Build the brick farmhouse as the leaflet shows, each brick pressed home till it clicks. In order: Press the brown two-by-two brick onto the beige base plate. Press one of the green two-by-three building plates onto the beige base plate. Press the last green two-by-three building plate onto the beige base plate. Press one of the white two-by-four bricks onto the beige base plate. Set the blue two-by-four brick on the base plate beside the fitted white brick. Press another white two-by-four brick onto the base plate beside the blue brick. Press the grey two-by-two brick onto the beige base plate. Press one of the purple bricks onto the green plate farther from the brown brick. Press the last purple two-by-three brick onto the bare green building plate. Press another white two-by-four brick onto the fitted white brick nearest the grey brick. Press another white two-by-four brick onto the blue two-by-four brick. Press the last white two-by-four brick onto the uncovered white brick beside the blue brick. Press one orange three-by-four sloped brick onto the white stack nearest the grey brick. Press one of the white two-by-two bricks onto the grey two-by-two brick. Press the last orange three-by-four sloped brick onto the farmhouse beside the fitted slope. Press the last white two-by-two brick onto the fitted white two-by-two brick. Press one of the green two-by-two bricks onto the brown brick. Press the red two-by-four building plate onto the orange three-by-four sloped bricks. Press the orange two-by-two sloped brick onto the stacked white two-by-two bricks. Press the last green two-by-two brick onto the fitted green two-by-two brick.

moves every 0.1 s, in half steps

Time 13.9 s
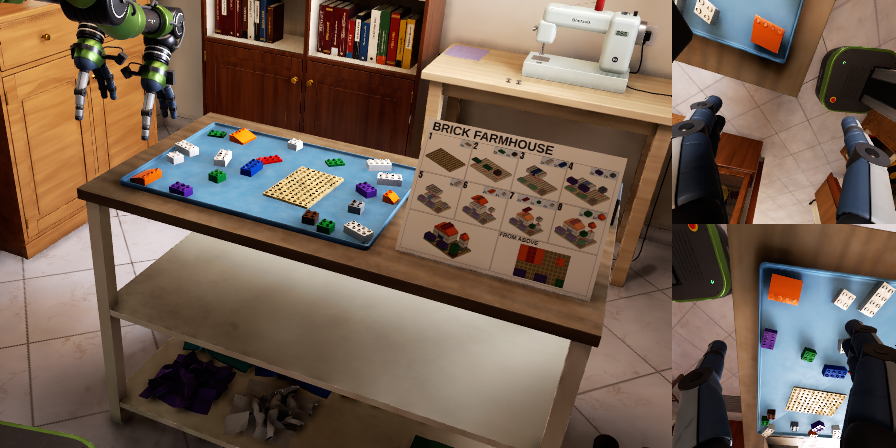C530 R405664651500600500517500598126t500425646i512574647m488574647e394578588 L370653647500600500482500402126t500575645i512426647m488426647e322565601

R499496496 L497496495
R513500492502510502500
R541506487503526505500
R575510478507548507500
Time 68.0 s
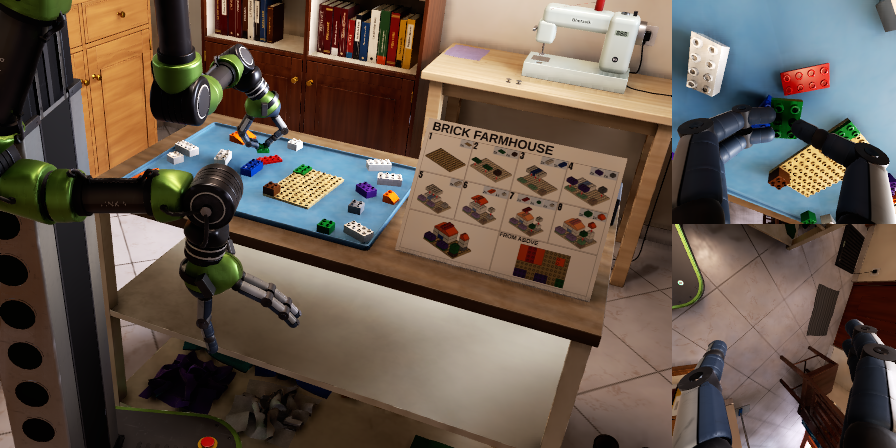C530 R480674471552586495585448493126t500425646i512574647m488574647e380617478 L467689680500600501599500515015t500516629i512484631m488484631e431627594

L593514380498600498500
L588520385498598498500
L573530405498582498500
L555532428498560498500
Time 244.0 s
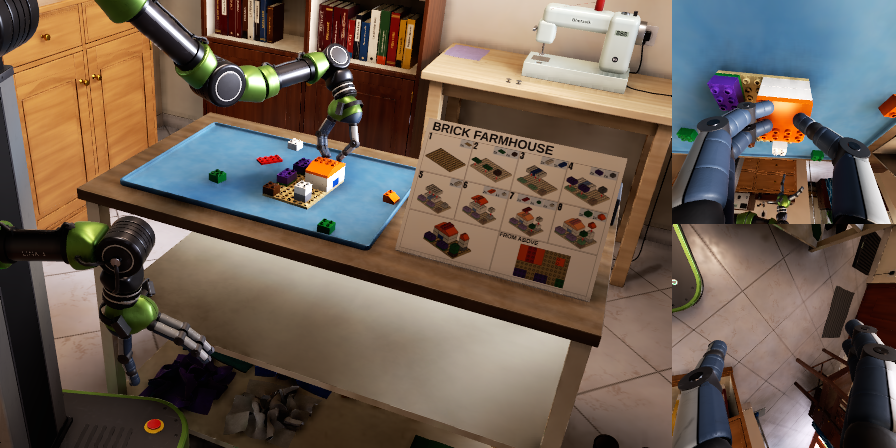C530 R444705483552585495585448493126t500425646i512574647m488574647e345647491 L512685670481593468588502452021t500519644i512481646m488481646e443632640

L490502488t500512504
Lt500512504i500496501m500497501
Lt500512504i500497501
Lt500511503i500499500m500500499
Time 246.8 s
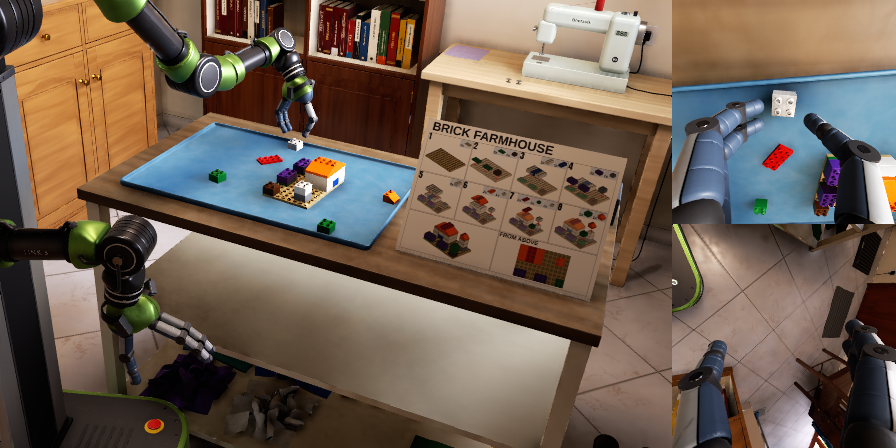C530 R445705483551586495585448493126t500425646i512574647m488574647e345647491 L486689718500600499585499447044t500531645i512470647m488470647e427632653

hold
hold
L498518500502500500500
L498536502
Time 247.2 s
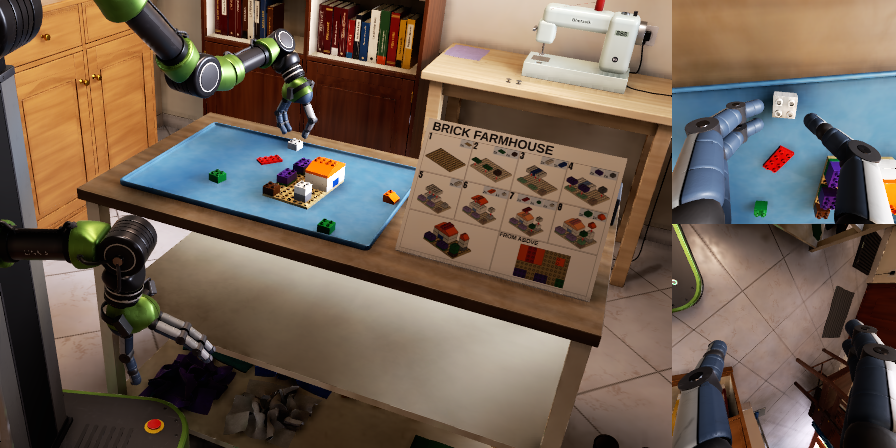C530 R445705483551586495585448493126t500425646i512574647m488574647e345647491 L485690718500600500585500447044t500531645i512470647m488470647e427632653

L498546502
L498542500
L498526500
hold
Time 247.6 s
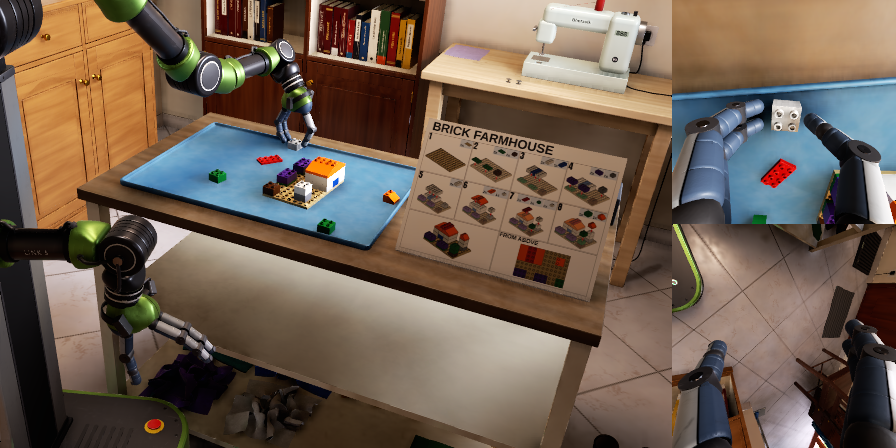C530 R445705483551586495585448493126t500425646i512574647m488574647e345647491 L485697718500600500585500447044t500531645i512470647m488470647e427632654

hold
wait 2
Lt500495500i500505500m500505500
hold
L498498498t500495500i500505500m500505500
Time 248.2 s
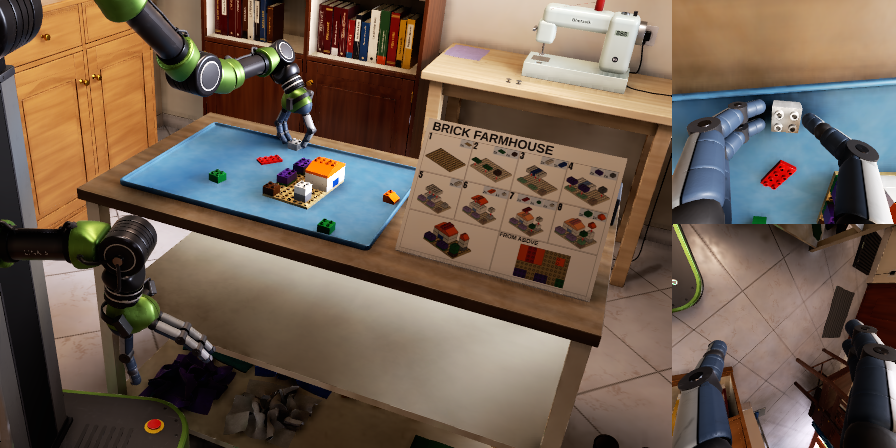C530 R445705483551586495585448493126t500425646i512574647m488574647e345647491 L485697718500600500585500447038t500528645i512473647m488473647e427632654

Lt500495500i500505500m500505500
Lt500495500i500505500m500505500
Lt500495500i500505500m500505500
Lt500501500i500502500m500505500
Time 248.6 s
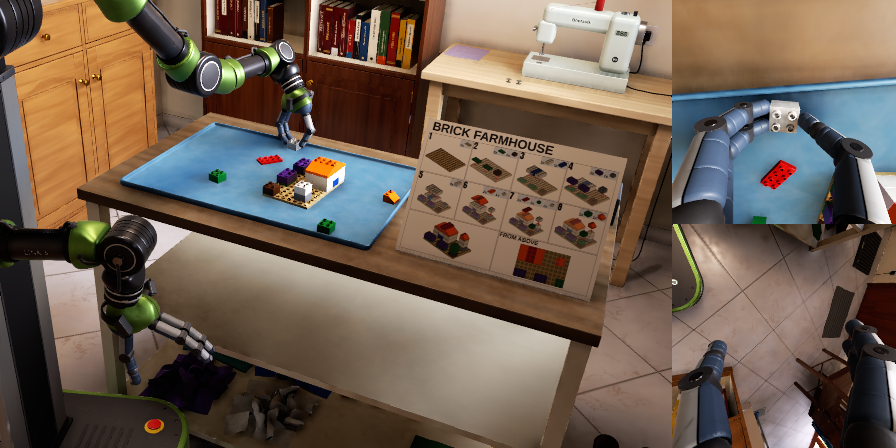C530 R445705483551586495585448493126t500425646i512574647m488574647e345647491 L485698718500600500585500447029t500523646i512477647m488477647e427632654

Lt500490496i500508497m500508497
Lt500478491i500517494m500516494
Lt500469485i500523491m500522491
L499486494500498500500t500471486m500522491
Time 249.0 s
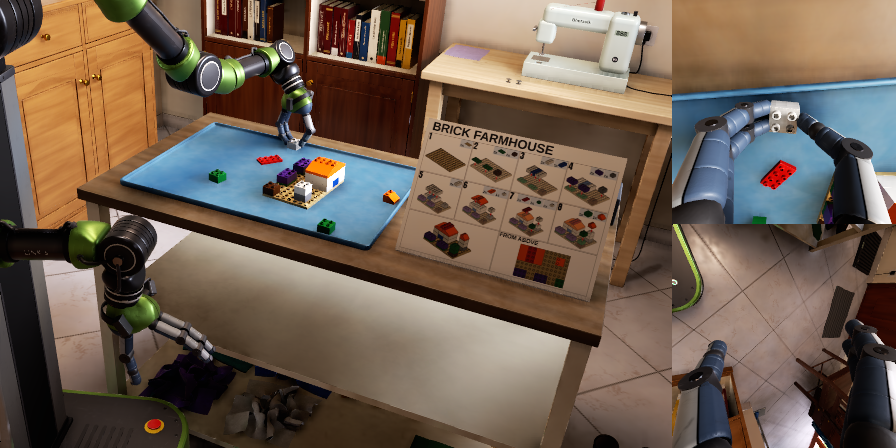C530 R445705483551586495585448493126t500425646i512574647m488574647e345647491 L485698718500600500585500447025t500521644i512479646m488479646e427632654

L501462484i500523491m500523491
L503442458502496500500t500473487
L509432424502494500500
L512436392502492502500
